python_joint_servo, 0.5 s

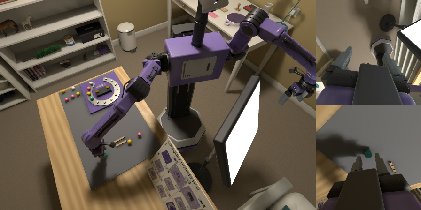R joints 115 20 -50 76 64 -64 37, 425 -629 61, 0 0 -100, -100 4 0, 41. L joints 160 -16 -37 105 50 -82 -19, 439 390 307, 0 0 -100, 0 -100 0, 94. Torso joints 737. Base. Camera 834 -356 1060, -56 8 -83, 19 98 -3
right.servo_j([2.008, 0.340, -0.864, 1.331, 1.121, -1.114, 0.652])
right.gripper.move(0.041)
left.servo_j([2.787, -0.275, -0.640, 1.835, 0.865, -1.426, -0.326])
left.gripper.move(0.094)
torso.move(0.737)
base.move(0.000, 0.000, 0.000)

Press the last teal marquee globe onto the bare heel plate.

right.servo_j([1.975, 0.357, -0.841, 1.309, 1.125, -1.090, 0.644])
left.servo_j([2.787, -0.275, -0.639, 1.835, 0.865, -1.427, -0.325])
